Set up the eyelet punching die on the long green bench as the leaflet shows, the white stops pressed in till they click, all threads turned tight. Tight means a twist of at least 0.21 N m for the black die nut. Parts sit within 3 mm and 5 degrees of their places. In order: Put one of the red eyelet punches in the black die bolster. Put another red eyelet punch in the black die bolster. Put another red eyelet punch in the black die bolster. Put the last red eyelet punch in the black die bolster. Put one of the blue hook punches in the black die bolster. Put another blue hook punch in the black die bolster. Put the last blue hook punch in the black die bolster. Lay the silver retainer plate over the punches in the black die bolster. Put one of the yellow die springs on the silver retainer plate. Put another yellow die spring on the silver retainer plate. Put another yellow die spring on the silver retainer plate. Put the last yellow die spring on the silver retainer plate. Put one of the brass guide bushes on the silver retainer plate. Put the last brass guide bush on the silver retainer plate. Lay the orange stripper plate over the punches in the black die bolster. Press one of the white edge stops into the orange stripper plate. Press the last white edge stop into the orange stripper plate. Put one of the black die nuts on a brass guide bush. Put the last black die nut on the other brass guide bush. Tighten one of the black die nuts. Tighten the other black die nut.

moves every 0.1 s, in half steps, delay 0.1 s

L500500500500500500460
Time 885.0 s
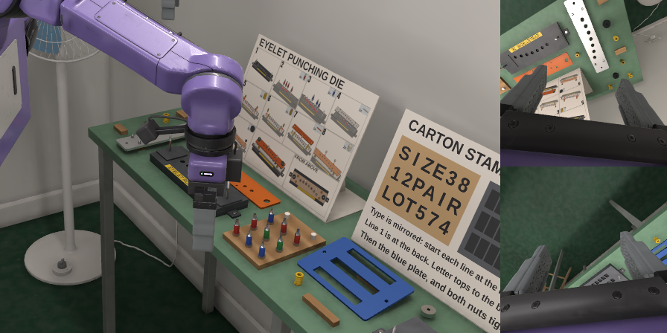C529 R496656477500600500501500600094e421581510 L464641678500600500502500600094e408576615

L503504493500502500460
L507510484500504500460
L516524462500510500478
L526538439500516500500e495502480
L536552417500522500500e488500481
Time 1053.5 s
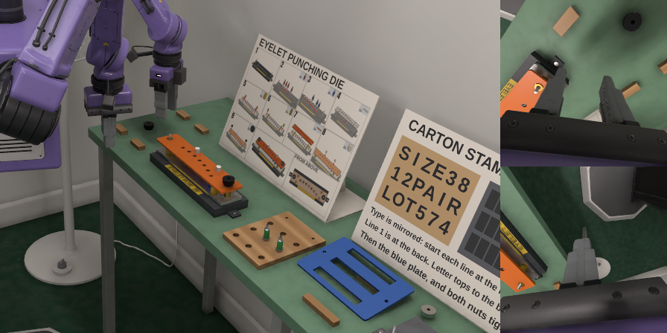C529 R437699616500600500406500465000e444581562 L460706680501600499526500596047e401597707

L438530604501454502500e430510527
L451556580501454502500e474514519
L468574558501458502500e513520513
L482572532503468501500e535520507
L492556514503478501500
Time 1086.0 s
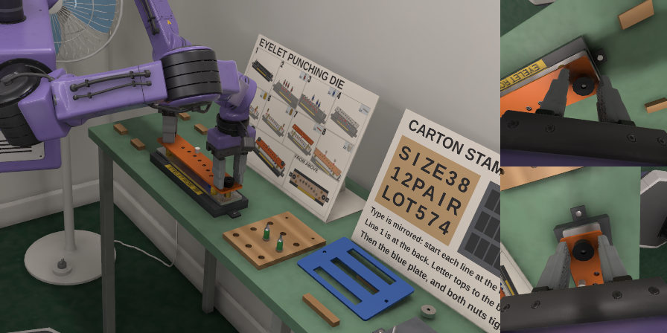C529 R504712604500600500422500438039e485621531 L467712655500600500493500600039e423594690

R498500501502370499500 L500500500500370500500
R499500498500370500500e507542481 L500500500500370500500
R500500500500370500500 L500498500500370500500
R500500500500370500500 L498498501500370500500e503480437
R500500500500368500500 L498500501500370500500
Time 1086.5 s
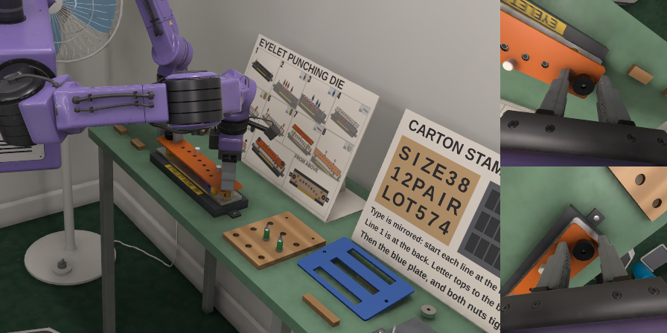C529 R504712604500600500518500402039e487630526 L467712655500600500409500541039e425586671

R500500500500368500500e504536491 L498500501500370500500
R500500500500376500500 L500500500500376500500
R500500500500414500500 L502500499500414500500
R500500500500456500500 L500500500500456500500
R498500501500486500500
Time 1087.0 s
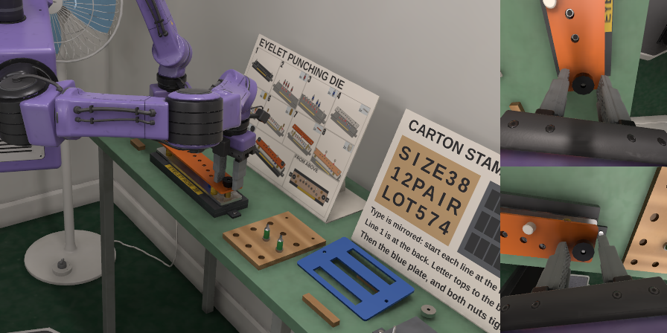C529 R504712604500600500586500449039e488636524 L467712655500600500409500458039e425585661

hold
hold
R500500500500502500477 L500500500500500500477
hold
hold
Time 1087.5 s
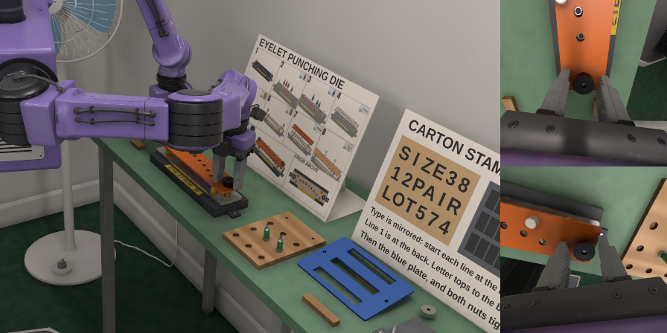C529 R504712604500600500587500451034e488636524 L467712656500600500410500456026e425584661

hold
R500500500500506500500 L499500498500508500500
R500500500500542500500e499494498 L499500498500544500500
R500500500500586500500 L499500498500586500500e498506546
R500500500500618500500 L499500498500618500500
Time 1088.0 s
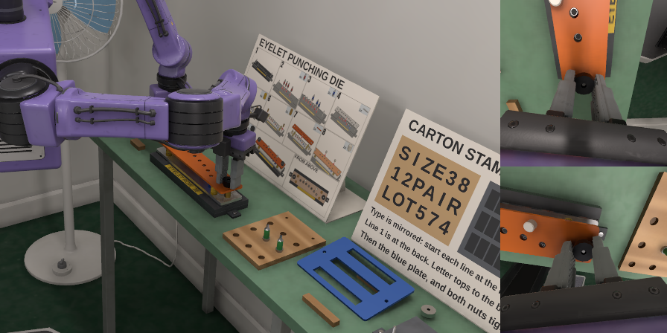C529 R504712604500600500575500434026e487635525 L467712656500600500403500475025e425585663

R500500500500628500500e497468511 L499500498500630500500
R500500500500630500500 L499500498498632501500
R500500500500630500500e496468512 L499500498498634501500
R500500500500632500500 L499500498498634501500
R500500500500632500500e494466513 L497500499498634501500e495532579
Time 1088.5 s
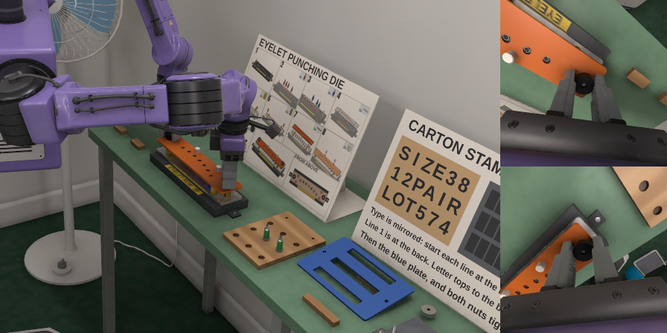C529 R504712604500600500488500401026e487627527 L468712656500600500425500566025e424588677

R500500500500632500500 L497500499498632501500
R500500500500630500500e492464517 L497500499498632501500e492542578
R500500500500630500500 L497500499500632500500
R500500500500630500500e489464521 L497500499500632500500e490548572
R500500500500630500500 L497500499500634500500
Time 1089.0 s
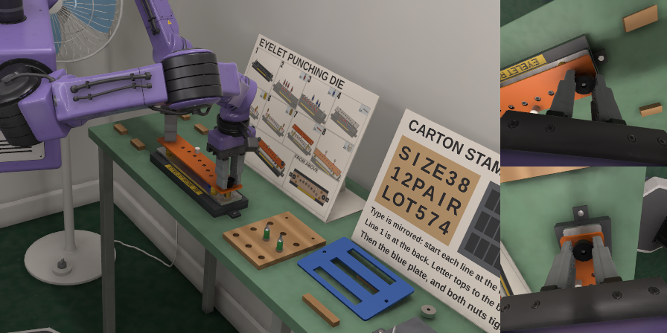C529 R504712604500600500415500447026e485621530 L468712655501600500504500600025e423594690

R500500500500630500500e486462527 L497500499500634500500
R500500500498632501500 L497500499500634500500
R500500500498632501500e483460534 L498500501500632500500e490548549
R500500500498632501500 L498500501500632500500
R500498500500630500500e480462536 L498500501500632500500e492546540
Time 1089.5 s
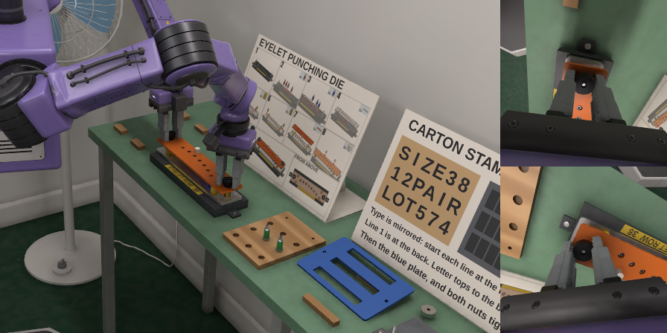C529 R504712604500600500409499541025e482612537 L467712655500600500585500552025e421604702

R500498500500630500500 L498500501500632500500
R500498500500630500500e474464542 L498500501500632500500e491544531
R500498500500630500500 L498500501500630500500
R498498501498630501500e472468546 L499500503500630500500e492540526
R498498501498630501500 L501500502500630500500
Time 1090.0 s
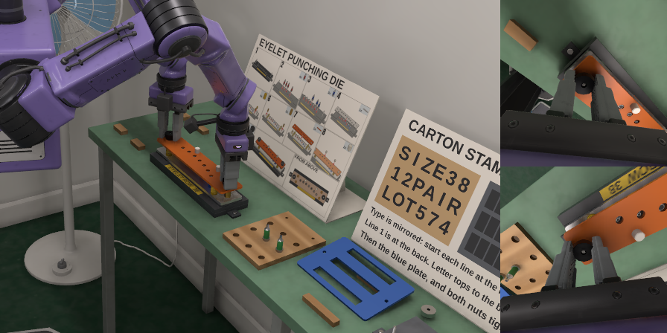C529 R504712604500600501483499599025e477604545 L467712655500600500591500458025e420613709

R498498501498632501500 L501500502500632500500e491538524
R500498500500632500500 L501500502500632500500
R500498500500630500500e465478550 L501498502499632498500
R500498500498630501500 L501498502499630498500
R500498500498630501500 L502498499499630498500e494530513
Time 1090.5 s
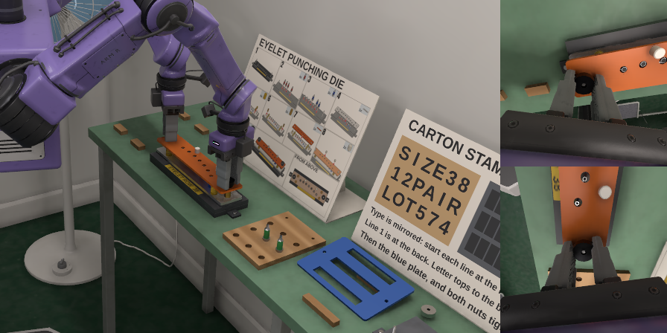C529 R504712604500600501579500561025e468597558 L467712655500600500505500400025e418622714

R500498500498630501500 L502498499499630498500
R500498500497630499500e464492548 L502498499499632498500
R500498500497630499500 L502498499499632498500
R500498500500622500500 L502498499499624498500e493528511
R500498500500586500500 L501498497499588498500
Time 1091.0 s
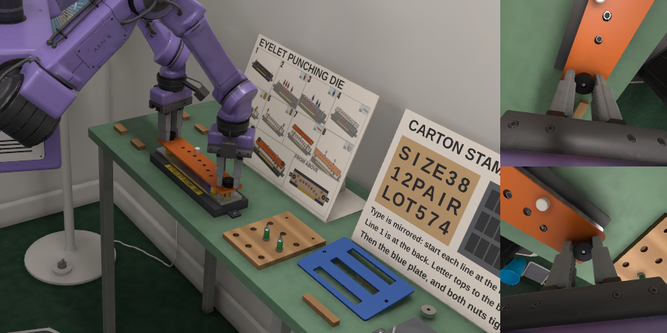C529 R504712604500600500595500469025e461595568 L467712656500600500420500440025e417628716

R500498500500544500500
L501498497
hold
hold
R500498500500500500514 L501498497499500498514
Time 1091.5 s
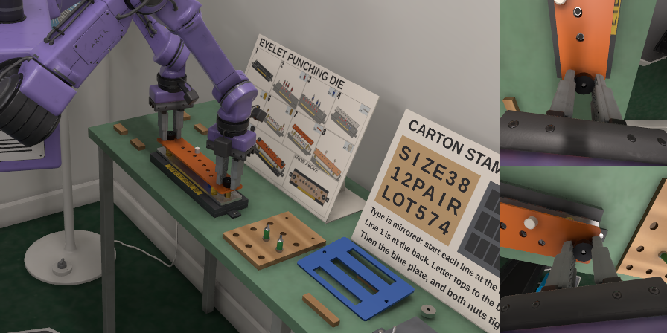C529 R504712604500600500587500451025e459595570 L467712656500600500410500457025e417629716

hold
hold
hold
R500500500500492500500 L500500500500492500500
R500500500500454500500 L500500500500454500500
R499500498500410500500 L500500500500410500500
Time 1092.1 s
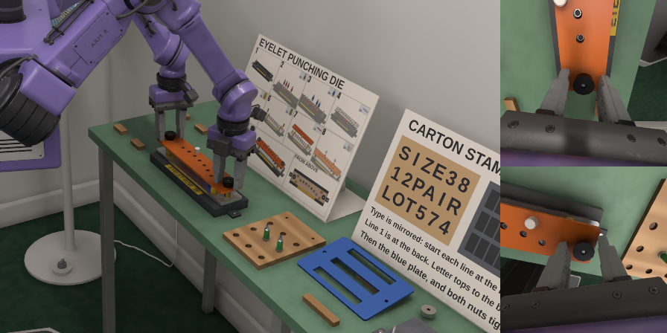C529 R504712604500600500588500452039e459595570 L467712655500600500410500456039e417629716

R499500498500378500500 L499500498498378501500e505478490
R499500498500368500500 L499500498498368501500
R500500500500366500500e538510448 L500500500498366501500e504478491
R500500500500364500500 L500500500500364500500
R500500500500364500500 L500500500501364502500e508470486
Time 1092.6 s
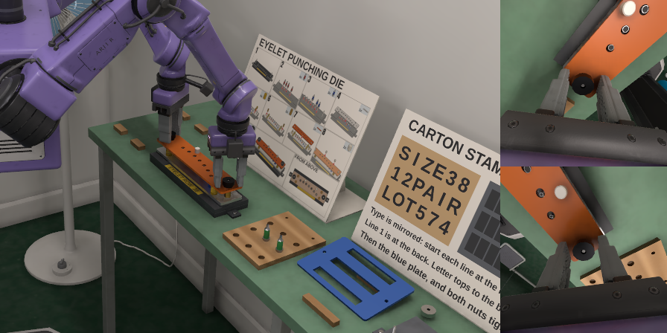C529 R504712604500600500595500531039e465595562 L467712655500600499470499405039e418624715

R500500500500366500500 L500500500501364502500
R500500500500366500500e538526444 L500500500500364500500e505470485
R500500500500366500500 L500498500500364500500
R500500500502364499500 L498500501500364500500e506468482
R500500500500366500500 L500498500500364500500
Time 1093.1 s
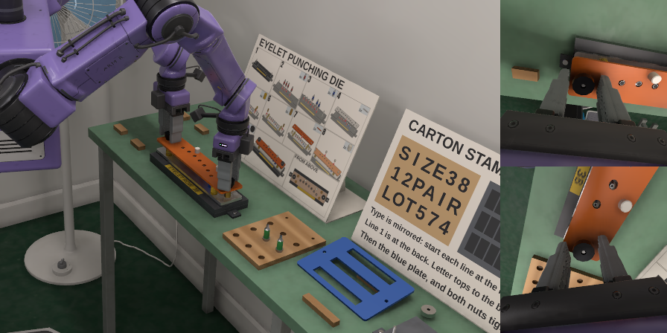C529 R504712604500600500524500597039e473600550 L467712655500600500566499424039e419618712

R500500500500366500500e532538449 L500500500500364500500e507464477
R500500500500366500500 L500500500500364500500
R500500500500364500500 L500500500498364501500
R500500500500364500500e524544459 L500500500498366501500e508460467
R500500500500364500500 L500498500498366501500
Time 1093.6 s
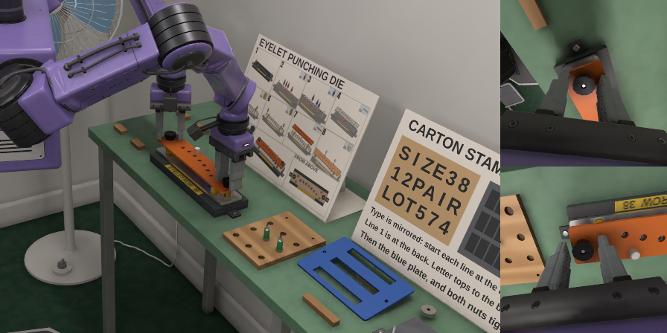C529 R504712604500600500423500564039e481610539 L467712655501600500596499526039e421607704

R500500500500372500500 L498500501501372502500e509462461
R500500500500410500500 L500498500501408502500
L500500500
hold
hold
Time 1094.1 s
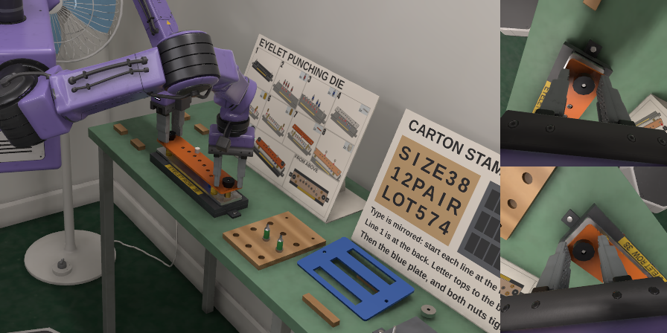C529 R504712604500600500400500499039e483615534 L467712655500600500556500583039e422602699

hold
R499500498500500500477 L499500498500500500477
hold
hold
hold
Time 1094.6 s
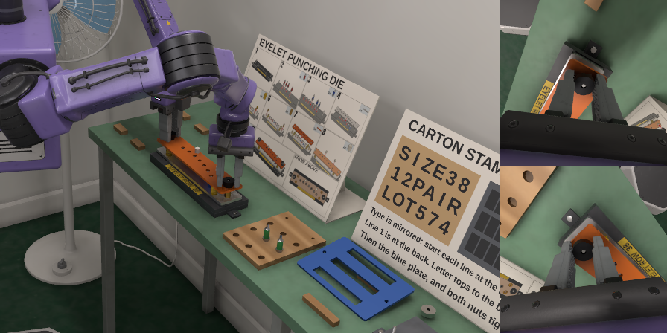C529 R504712604500600500400500498026e483615534 L467712655500600500556500583027e422602699

R500500500500508500500 L500500500500508500500
R500500500500542500500 L500500500500546500500
R500500500500582500500e490476518 L500500500500588500500e494532532
R499500498500610500500 L500500500500620500500
R499500498500622500500e483464529 L500500500500630500500
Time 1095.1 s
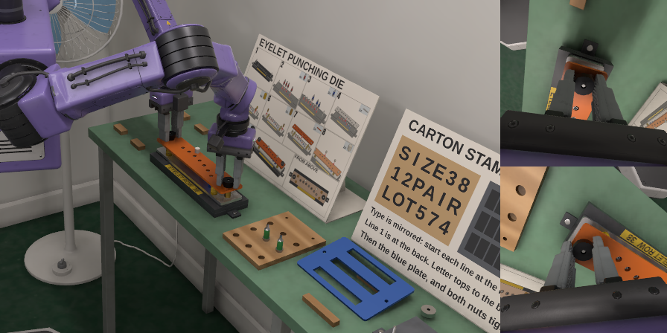C529 R504712604500600500404500527026e483613536 L467712655500600500579500561027e422604701

R499500498500624500500 L500500500499634498500
R499500498500624500500e478464537 L500500500499634498500e491544534
R497500499500624500500 L500500500500634500500
R497500499500624500500 L500500500500634500500e492544529
R497500499500626500500 L500500500500634500500
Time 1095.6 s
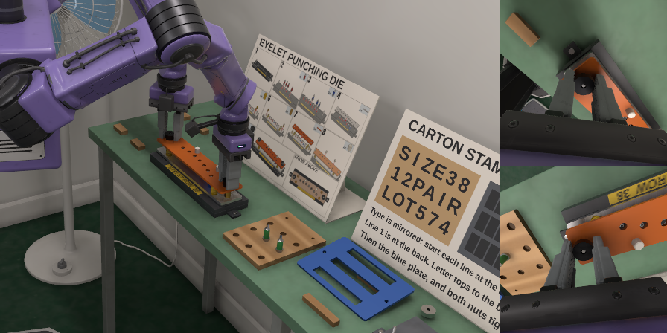C529 R504712604500600500473500596026e477604545 L467712655500600500590500457027e420614710

R497500499500624500500e471472544 L500500500500634500500
R498500501500624500500 L500498500499634498500
R498500501500624500500 L500498500499634498500e492532517
R498500501500624500500 L500498500499636498500
R498500501500626500500 L499500498500636500500e495532515
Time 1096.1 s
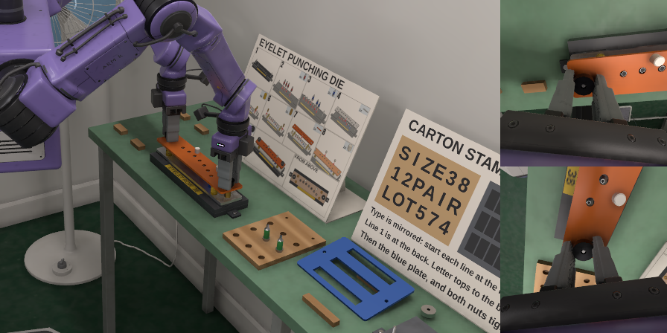C529 R504712604500600500561500579026e470598555 L467712655500600500513500401028e418622714

R498500501500626500500 L499500498500636500500
R498500501500626500500e467488546 L499500498500628500500
R500500500500626500500 L500500500500590500500
R500500500500618500500 L500500500500548500500
R499498498500582500500
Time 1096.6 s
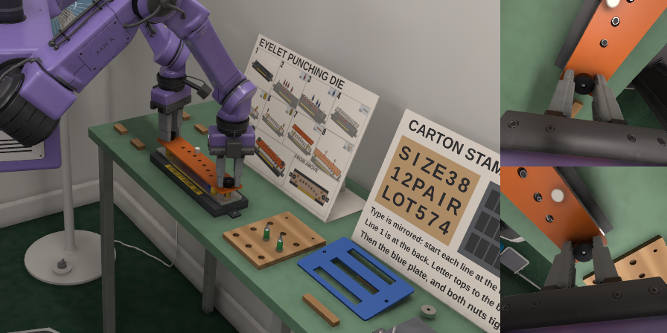C529 R504712604500600500600500507025e464595563 L467712655500600500441500419027e417626715

R500498500500544500500 L500500500500506500500
hold
hold
hold
R500500500500506500500
R500500500500508500500
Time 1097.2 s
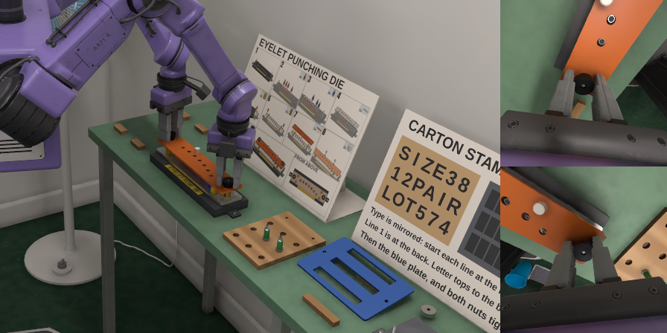C529 R504712604500600500598500480025e461595567 L467712655500600500438500422027e417626715

hold
hold
hold
R499500498500504500513
hold
R499500498500504500500
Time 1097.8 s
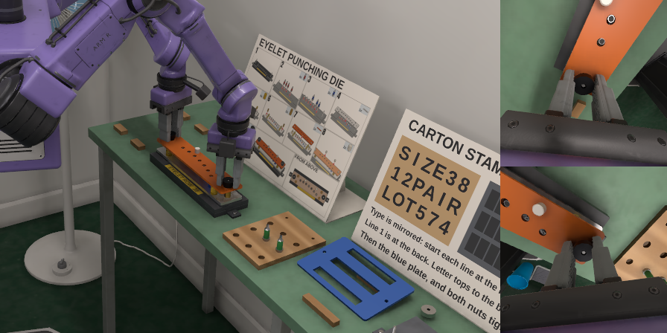C529 R504712604500600500598500478039e461595568 L467712655500600500438500422027e418626715

hold
R500498500500486500500
R500498500500458500500
R500500500500430500500
R500500500500418500500e526506465
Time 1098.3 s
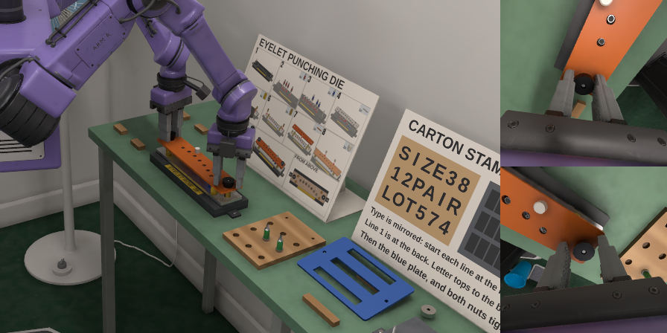C529 R504712604500600500599500485038e461595567 L467712655500600500438500422027e418626715

R500500500500430500500
R500500500500458500500
R500500500500482500500
hold
hold
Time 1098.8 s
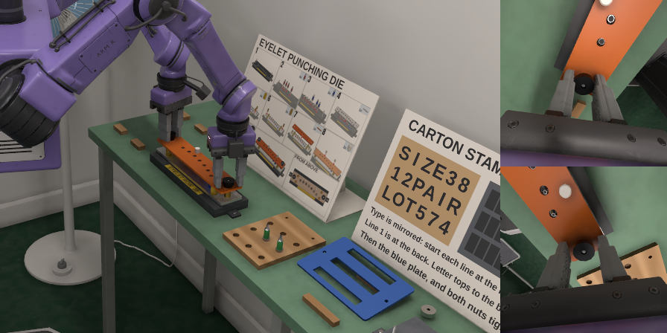C529 R504712604500600500596500528038e465596562 L467712655500600500438500422027e417626715

hold
R500500500500500500478
hold
hold
hold
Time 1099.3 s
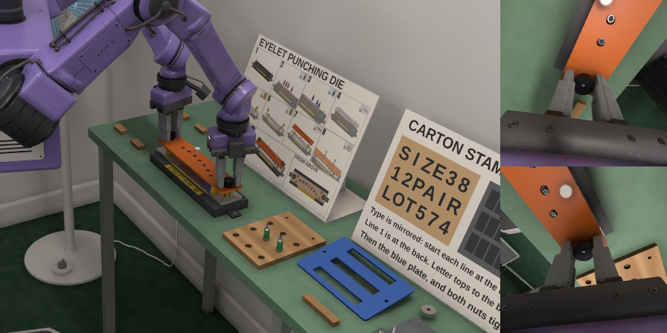C529 R504712604500600500596500528027e465596562 L467712655500600500438500422027e417626715

R500500500500516500500
R500500500500544500500
R500500500500556500500
R500500500500542500500
hold
hold
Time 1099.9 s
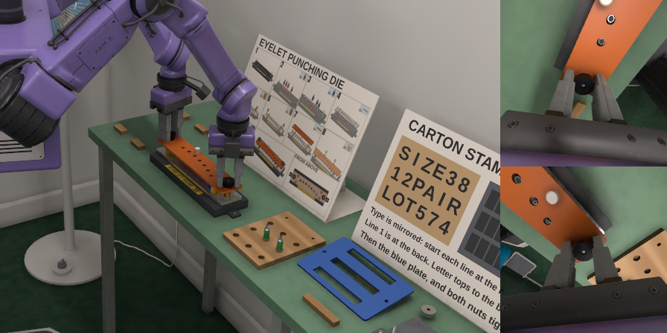C529 R504712604500600500600500503026e463595565 L467712655500600500438500422027e417626715

hold
R500500500500500500520 L500500500500500500519
hold
hold
hold
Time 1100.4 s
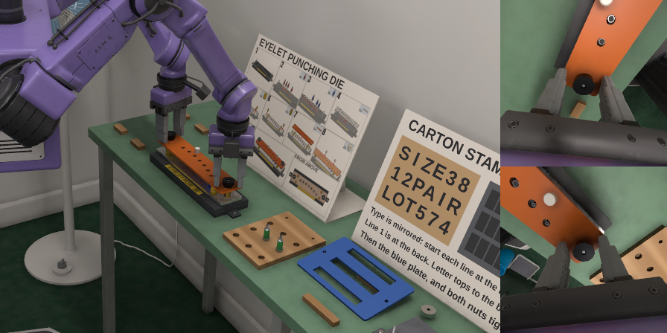C529 R504712604500600500600500502046e463595565 L467712655500600500438500422046e417626715

R499498498 L499498498
R499490498 L500490500
R499476498 L500476500
R500452500 L498452501
R497430495 L495428503e475474506
R486416478e465448456 L484408512e456472513
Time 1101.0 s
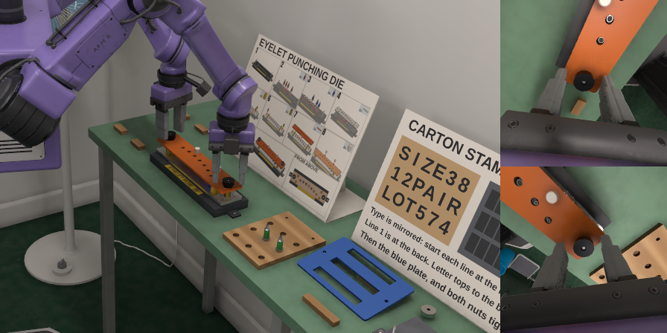C529 R504709604500600500600500502046e461593564 L467709655500600500438500422046e416625716

R474412455e456440440 L473400524
R462422432e449438428 L462408533
R454434418e442442425 L457424536
R453448416 L463446532
R458458425 L474464523
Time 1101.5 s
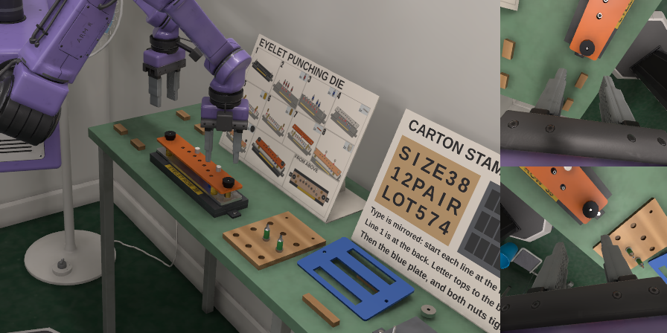C529 R497690592501600501600499502046e449579548 L461688661501600500438500422046e401620721

R470470443 L487482513
R480480460
R489490479
hold
hold
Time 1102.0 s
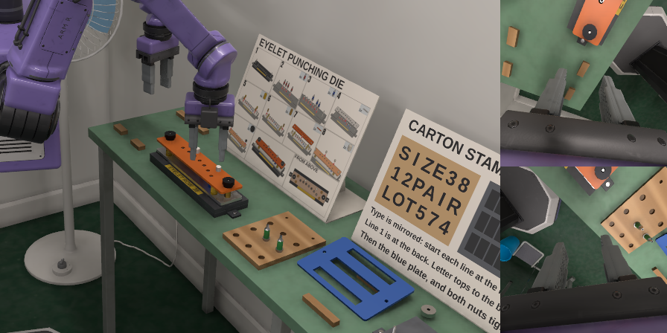C529 R492685582500600500600500502046e443575541 L458685663500600500438500422046e398620721

hold
hold
hold
hold
hold
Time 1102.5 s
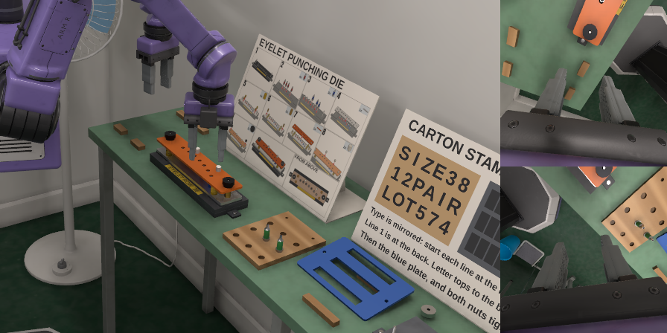C529 R492685582500600500600500502046e443575541 L458685663500600500438500422046e398620721

hold
hold
hold
hold
hold
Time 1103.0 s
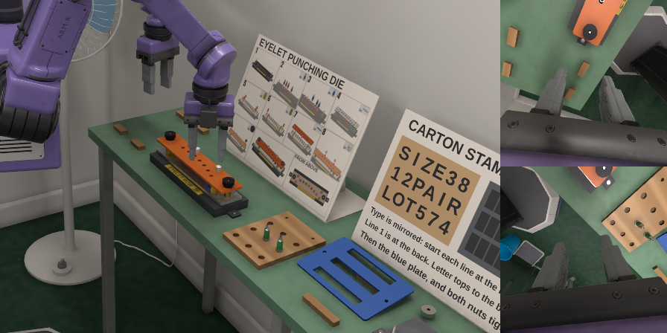C529 R492685582500600500600500502046e443575541 L458685663500600500438500422046e398620721

done
